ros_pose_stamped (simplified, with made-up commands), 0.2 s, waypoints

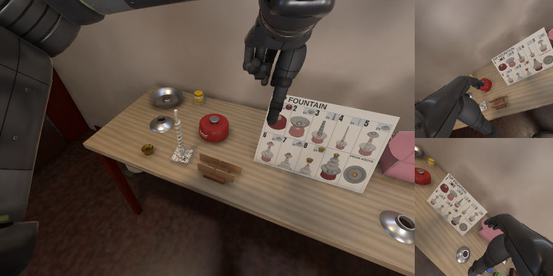R 379 -463 454, 0 0 -100, 100 0 0, 96, tips 15 -12 123, 21 106 124, 4 106 125, -13 107 122, -28 104 102. L 367 -38 485, 0 0 -100, -100 0 0, 96, tips 15 12 123, 24 -105 124, 6 -106 125, -10 -40 66, -21 -39 60. Base. Head 11 45. Camera 70 13 661, 70 14 -70, 20 -98 0
right_pose: {position: {x: 0.3789, y: -0.4628, z: 0.4543}, orientation: {x: -0.707, y: -0.707, z: -0.001, w: 0.000}}
right_gripper: {position: 0.0960}
right_thumb: {thumb_x: 0.0149, thumb_y: -0.0120, thumb_z: 0.1231}
right_index: {index_x: 0.0211, index_y: 0.1056, index_z: 0.1242}
right_middle: {middle_x: 0.0039, middle_y: 0.1063, middle_z: 0.1253}
right_ring: {ring_x: -0.0125, ring_y: 0.1067, ring_z: 0.1216}
right_little: {little_x: -0.0282, little_y: 0.1044, little_z: 0.1022}
left_pose: {position: {x: 0.3666, y: -0.0378, z: 0.4853}, orientation: {x: -0.708, y: 0.706, z: 0.001, w: 0.000}}
left_gripper: {position: 0.0960}
left_thumb: {thumb_x: 0.0151, thumb_y: 0.0123, thumb_z: 0.1230}
left_index: {index_x: 0.0239, index_y: -0.1054, index_z: 0.1244}
left_middle: {middle_x: 0.0061, middle_y: -0.1062, middle_z: 0.1253}
left_ring: {ring_x: -0.0097, ring_y: -0.0402, ring_z: 0.0659}
left_little: {little_x: -0.0209, little_y: -0.0394, little_z: 0.0596}
base: {forward: 0.0000, left: 0.0000, turn_left: 0.000}
head: {pan: 0.200, tilt: 0.780}

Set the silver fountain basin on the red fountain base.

right_pose: {position: {x: 0.3790, y: -0.4633, z: 0.4541}, orientation: {x: -0.707, y: -0.707, z: 0.000, w: 0.001}}
left_pose: {position: {x: 0.3665, y: -0.0384, z: 0.4854}, orientation: {x: -0.707, y: 0.707, z: 0.000, w: 0.000}}
left_thumb: {thumb_x: 0.0150, thumb_y: 0.0120, thumb_z: 0.1231}
left_index: {index_x: 0.0231, index_y: -0.1056, index_z: 0.1242}
left_ring: {ring_x: -0.0096, ring_y: -0.0406, ring_z: 0.0663}
left_little: {little_x: -0.0207, little_y: -0.0395, little_z: 0.0596}
base: {forward: 0.0869, left: 0.0792, turn_left: -0.075}
head: {pan: 0.197, tilt: 0.779}
